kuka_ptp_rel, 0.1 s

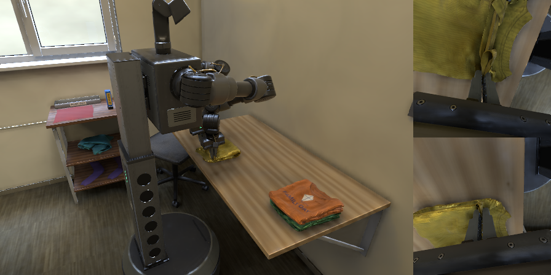R joints 81 -11 -125 133 -71 -40 146, 257 -37 36, 13 15 -98, -99 8 -12, 5. L joints 81 0 -127 139 -71 -43 -48, 265 97 37, 12 -13 -98, -99 5 -12, 5. Torso joints 720. Base. Camera -289 -1044 723, 40 80 -45, 89 -46 -1

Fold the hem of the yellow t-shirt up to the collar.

R: PTP_REL {A1 0.95, A2 -0.09, A3 0.60, A4 0.72, A5 -0.20, A6 0.76, A7 0.70}
R: GRIP(6.5)
L: PTP_REL {A1 0.75, A2 0.98, A3 1.07, A4 0.30, A5 0.59, A6 1.61, A7 -1.23}
L: GRIP(4.3)
